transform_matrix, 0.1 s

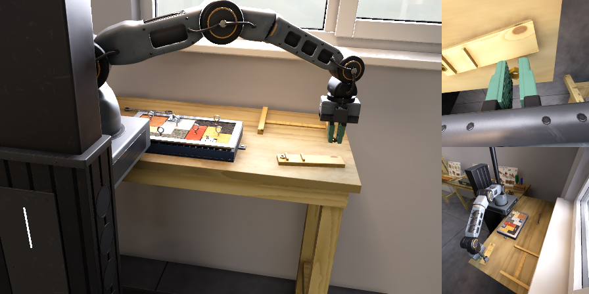R 257 -591 83, 0 -1 -100, 3 -100 1, 12. Base. Camera -794 -443 497, 90 14 -41, 17 -99 4
matrix: 0.999 0.034 0.000 0.257 0.034 -0.999 -0.009 -0.591 0.000 0.009 -1.000 0.083; gripper: 0.012
base: 0.000 0.000 0.000

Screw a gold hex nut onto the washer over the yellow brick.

matrix: 0.964 0.265 -0.003 0.255 0.265 -0.964 0.001 -0.548 -0.002 -0.002 -1.000 0.093; gripper: 0.000
